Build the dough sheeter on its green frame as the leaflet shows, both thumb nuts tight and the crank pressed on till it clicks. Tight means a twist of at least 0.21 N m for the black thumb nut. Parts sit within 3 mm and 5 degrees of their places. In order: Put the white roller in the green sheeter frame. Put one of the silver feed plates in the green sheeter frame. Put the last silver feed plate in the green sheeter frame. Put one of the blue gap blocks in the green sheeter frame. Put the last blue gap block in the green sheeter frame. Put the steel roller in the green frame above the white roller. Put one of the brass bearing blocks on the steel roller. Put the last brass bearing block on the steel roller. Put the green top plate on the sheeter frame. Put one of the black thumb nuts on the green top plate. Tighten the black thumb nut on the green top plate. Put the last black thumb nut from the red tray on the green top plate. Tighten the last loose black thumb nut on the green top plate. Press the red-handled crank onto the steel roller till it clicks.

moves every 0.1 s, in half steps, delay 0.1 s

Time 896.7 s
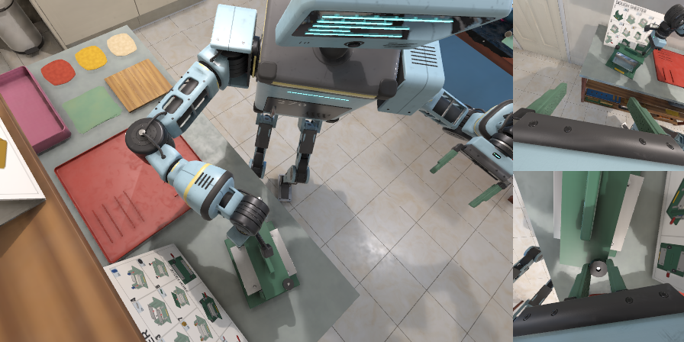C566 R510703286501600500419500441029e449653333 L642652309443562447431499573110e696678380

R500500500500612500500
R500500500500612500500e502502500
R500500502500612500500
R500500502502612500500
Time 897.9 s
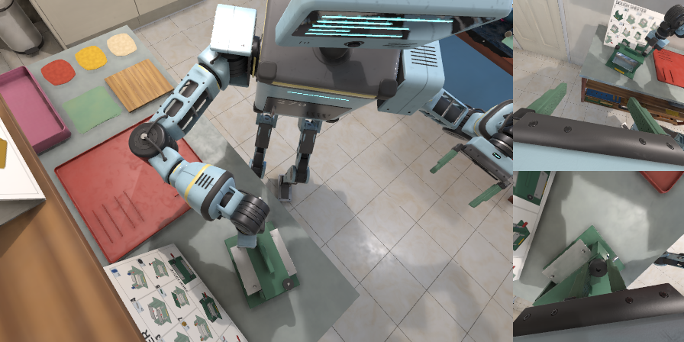C566 R510703287500600500506500600029e450657333 L642652309443562447431499573110e696678380

hold
R500502500502500500500
R500502500502492500500
R500500502500454500500
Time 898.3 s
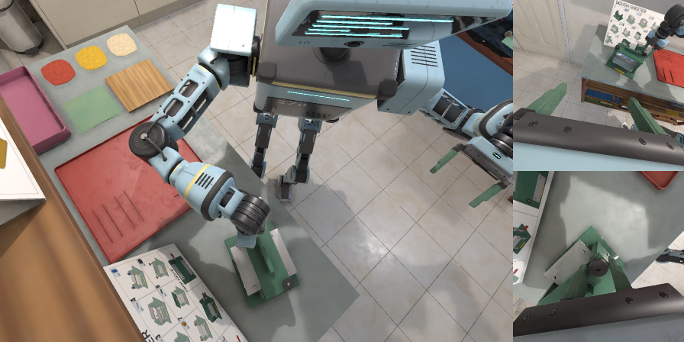C566 R510703286500600500508500600039e450657333 L642652309443562447431499573110e696678380

R500500500500412500500
R500500500500392500500
R500500500500390500500
R500500500500390500500
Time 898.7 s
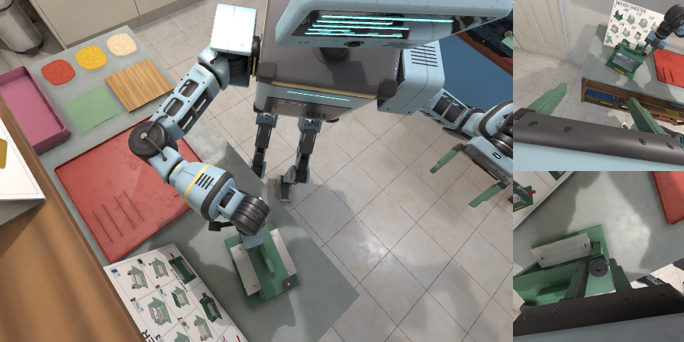C566 R510703287500600500446500584039e450656333 L642652309443562447431499573110e696678380

R500500500500388500500
R500500500500388498500
R500500500500388498500
R500500500500388500500e500486498
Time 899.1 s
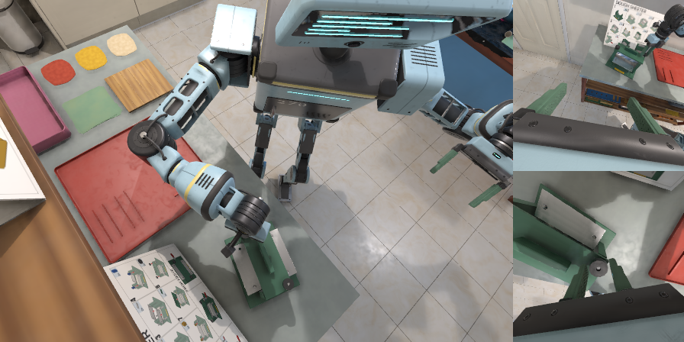C566 R510703287500600500404500527039e449655333 L642652309443562447431499573110e696678380

R500500500500388500500
R500500500500388500500
R500502500500390500500
R502500500500390498500
